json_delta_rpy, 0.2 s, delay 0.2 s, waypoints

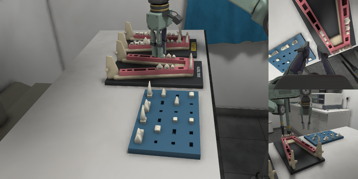R 661 68 158, 0 0 -100, -51 -86 0, 25. Camera 599 960 538, 16 -84 -52, -99 -15 -7

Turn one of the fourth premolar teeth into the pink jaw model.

{"arm": {"position": {"x": -8.9, "y": 46.9, "z": -17.1}, "rotation": {"roll": -0.1, "pitch": 0.0, "yaw": -33.7}}}
